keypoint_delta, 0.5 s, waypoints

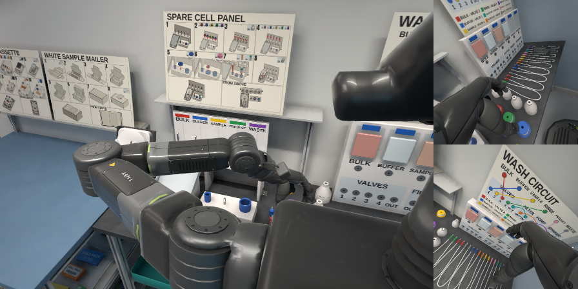R 546 222 508, 0 100 0, 32 0 95, 96, tips 15 -12 123, 21 106 124, 4 106 125, -13 107 122, -28 104 102. L 187 520 514, 22 95 -22, -83 6 -55, 72, tips 15 -3 125, 24 -90 126, 6 -91 125, -10 -41 66, -21 -39 59. Base. Camera 1567, -1 53 85, 100 2 0

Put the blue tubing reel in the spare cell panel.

R500500500 L493659503503498500504493480t500500500i500500500m500500500r500500500l500500500 B500500500
